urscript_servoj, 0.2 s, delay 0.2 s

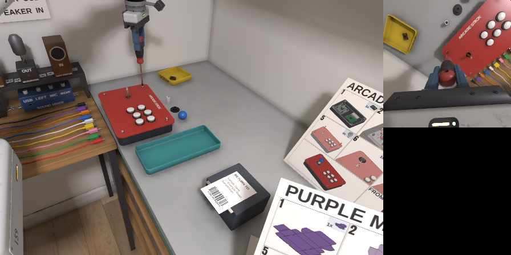R joints -44 57 51 0 71 -95, 583 497 222, 1 1 -100, -66 -75 -1, 31. Torso joints 570. Base. Camera 319 -346 554, 40 66 -63, 88 -48 6
servoj([-0.7595, 0.9965, 0.8958, -0.0004, 1.2394, -1.6553])
rq_move(183)
set_torso([0.570])
set_base([0.000, 0.000, 0.0000])

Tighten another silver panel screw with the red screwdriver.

servoj([-0.7569, 0.9960, 0.8998, 0.0019, 1.2386, -0.7842])
rq_move(205)
set_base([0.000, 0.000, -0.0001])
